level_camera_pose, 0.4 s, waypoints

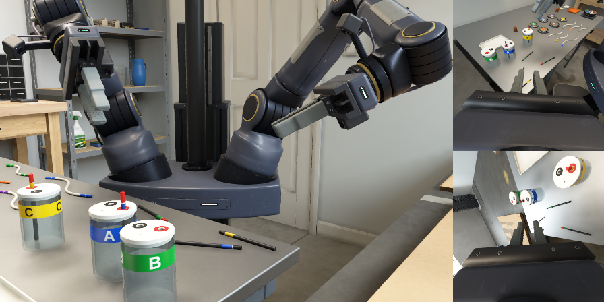R -186 55 591, 42 69 -59, -38 72 58, 20. L 81 81 579, -89 46 -5, -3 5 100, 19. Camera 1067, 0 19 98, 100 0 0
R453514398542569441462572558020 L520520395411546495497505600019

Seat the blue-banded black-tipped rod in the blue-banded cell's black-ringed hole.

R453514399545568442531549581020 L507536385415550517519500598020
